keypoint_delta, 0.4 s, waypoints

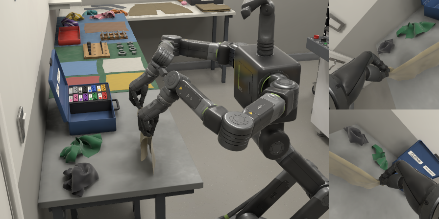R -110 779 1646, 0 100 0, -98 0 -20, 0, tips 13 43 125, 24 51 126, 7 53 126, -10 43 56, -22 41 51. L -65 779 1406, 0 100 0, 98 0 20, 0, tips 14 -38 125, 24 -47 125, 7 -48 126, -10 -43 56, -22 -41 51. Base. Camera 1808, 0 44 90, 100 1 0

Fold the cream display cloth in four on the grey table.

R459499491500500502500500502t506541480i494481491m498481489r500500500l501499501 L460498493500501499500501499t506461479i493516492m497518489r500501500l501501501 B500500500
